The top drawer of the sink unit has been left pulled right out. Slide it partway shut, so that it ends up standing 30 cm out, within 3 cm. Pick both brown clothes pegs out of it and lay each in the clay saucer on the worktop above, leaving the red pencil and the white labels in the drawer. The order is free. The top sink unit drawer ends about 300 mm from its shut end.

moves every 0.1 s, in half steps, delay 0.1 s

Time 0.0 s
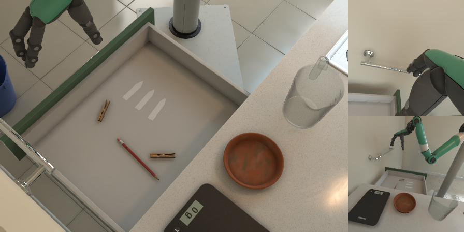C563 R445673375495599484412488454119t521486652i530630654m506630655

hold
Ri499500500m500498500
Ri497500500m500476498
Ri494500500m501446482
Ri493500499m502435454
Rm502454449
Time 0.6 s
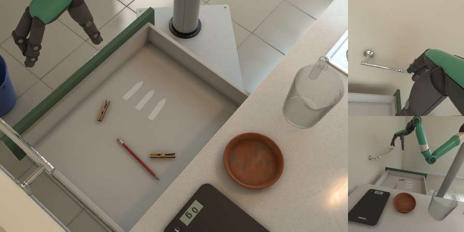C563 R445673375495599484412488454108t521486652i527630653m506600650

Rm502481465
hold
Rm500499492
Ri499499500
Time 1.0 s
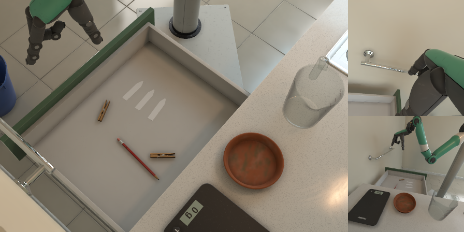C563 R445673375495599484412488454083t521486652i522626654m508554599

R503514506500504500500t500506501i500494500
R509538515500510498500t500511501i500489500
R517564525499514496500t500513501i500490500
R520582533499520496500t500513500i500490499
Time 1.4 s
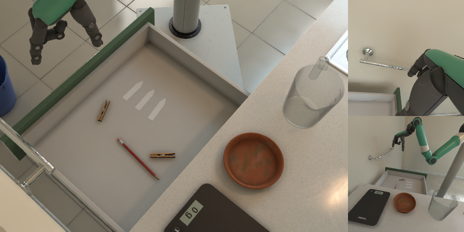C563 R446677376495599484411489457073t522493653i522617655m508554593

R521590535499522496500t500512500i500489497
R521592537499522496500t500511499i500488492
R523592536499524496500t500511494i502488484
R523594536499524496500t502512486i503489484
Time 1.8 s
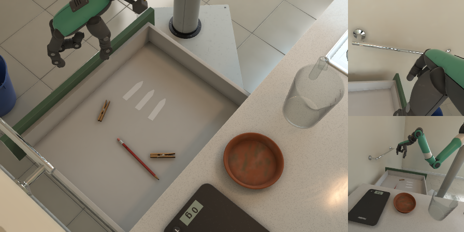C563 R451696384496599484405491472049t522509653i522602651m508554593

R521594537499524496500t502510483i503490490
R523594536501526496500t502507487i501497497
R523592534501528496500t500505493i500497499
R521592535499530494500t500504498
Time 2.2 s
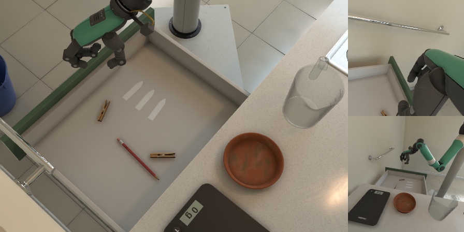C563 R455714392496599484401494488029t524522638i525589635m508554593

R521590535499530494500
R518588533499528494500
R518588529499520496500t500500499
R518590529502512498500t500503499i500498500m500500498
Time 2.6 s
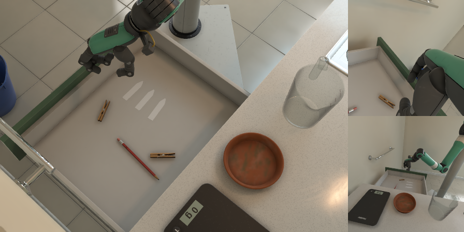C563 R460737400496599483401499513024t524527634i525587635m508554593

R515580524502508498500i500499500m500500499
R508560513500506498500t500501500i500498500
R503534506500504500500t500501500i500501500
R500512502500502500500
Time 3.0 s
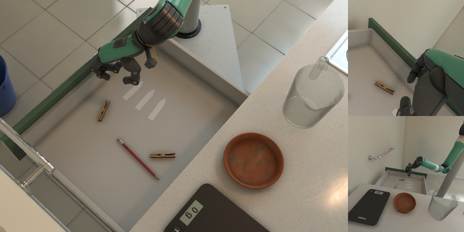C563 R463754405497599484402500520021t524529633i525586635m508554592

R500502500
hold
hold
R493482505t500505500i500495500
R483458515
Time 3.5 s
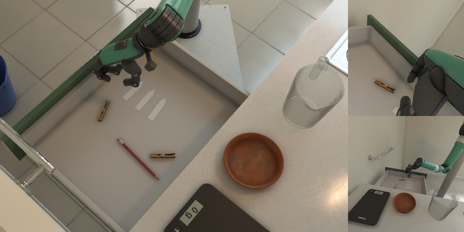C563 R463757405497599484402500522020t524530633i525587635m508554592

R470436526t500499500i500500501
R461418532t500501499i500499499m500500499
R459408532t500499500i500499500m500500501
R459404532
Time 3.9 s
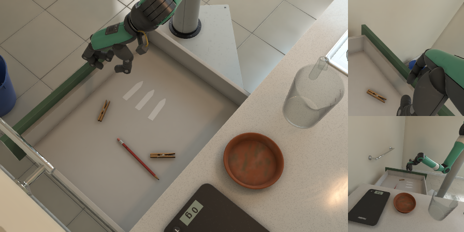C563 R457743410497599484402500522016t524532633i525584635m508554592

R458402526t501502500i501495499m500500498
R457402518t500501500i500499500m501500500
R468416492t500504499i500497499m500500499
R483438454t500501501i500502501m500500502
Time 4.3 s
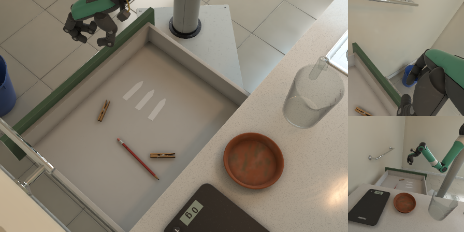C563 R448722416497599484402500522013t524534633i526580635m508554591

R503482428t500500501m500500501
R517528417
R522566425
R519588441
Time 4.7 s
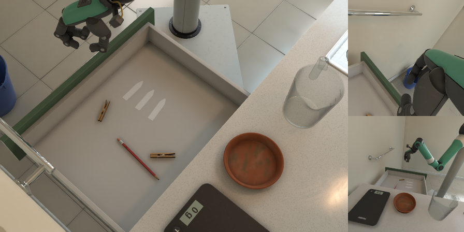C563 R447715405497599484402500522012t524535633i526582635m509554593

R513600461
R510606476
R506610489498502500500
R503612495
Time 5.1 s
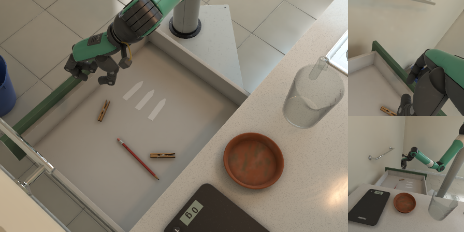C563 R451738393497599485402500522013t524535634i526582635m509554593

R502614500
R500614502
R500608502
R500596502
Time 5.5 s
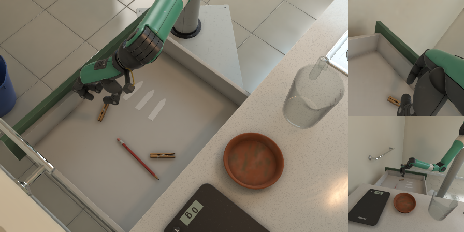C563 R451762392496599485403500523013t524535634i526582635m509554593

R502576502
R502552502t500501500i500499500
R500532502t500505500i500495500
R500516502
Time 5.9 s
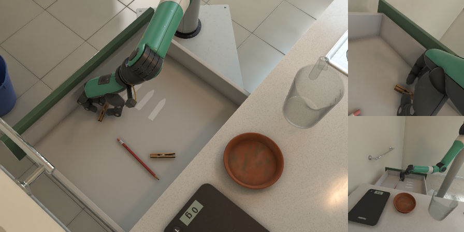C563 R451779392496599485403500523013t524535634i526582635m509554593

R500506502i501495500
Ri501495500
Ri501495500
Rt500502500i500495500
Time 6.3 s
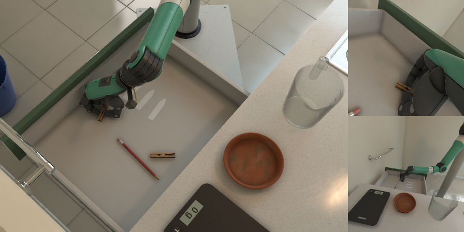C563 R451781392496599484403500523005t524540633i527575635m509554593

Rt500503500i500495500
Rt499504500i500495500
Rt500501499i500499499
Rt501503498i501497497m500500497
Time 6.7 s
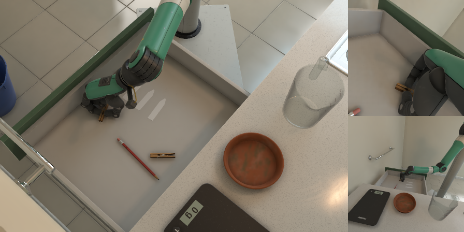C563 R451781392496599484403500523001t524541633i527570636m509554593

Rt501506497i501494496m500499496
Rm500500496
Rt500507498i501493497m500500496
Rm500500496
